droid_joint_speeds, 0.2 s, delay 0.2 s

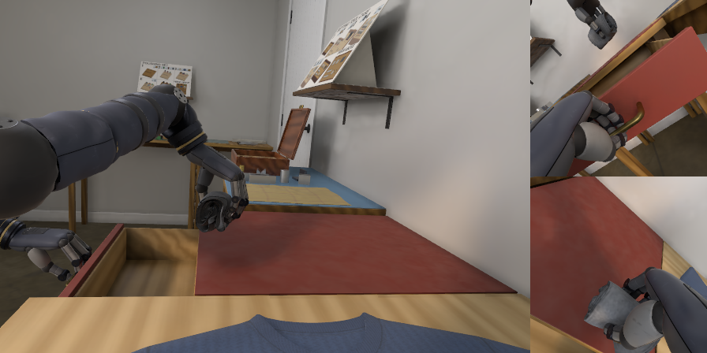R joints 63 66 -54 111 -131 90 -113, 546 -384 877, 0 0 -100, 86 -51 0, 25, tips 15 25 125, 21 65 126, 4 64 125, -13 60 122, -28 60 109. L joints 35 2 -97 111 -30 -82 73, 333 -190 713, 44 -24 -87, -74 45 -50, 0, tips 16 -47 122, 22 -58 124, 4 -58 124, -12 -61 121, -27 -59 109. Torso joints 557. Base. Camera 187 -923 1067, 64 75 -17, 76 -64 8

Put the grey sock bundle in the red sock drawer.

[-0.06, 0.12, 0.01, 0.35, 0.03, 0.11, 0.23, 0.90, 0.000, 0.000, 0.000, 0.000, 0.000, 0.000, 0.000, 0.000, 0.000, 0.000, 0.000, 0.000, 0.000, 0.000, 0.000, 0.00, 0.00, 0.00, 0.00, 0.00, 0.00, 0.00, 1.00, 0.000, 0.000, 0.000, 0.000, 0.000, 0.000, 0.000, 0.000, 0.000, 0.000, 0.000, 0.000, 0.000, 0.000, 0.000, 0.000, 0.000, 0.000, 0.00]
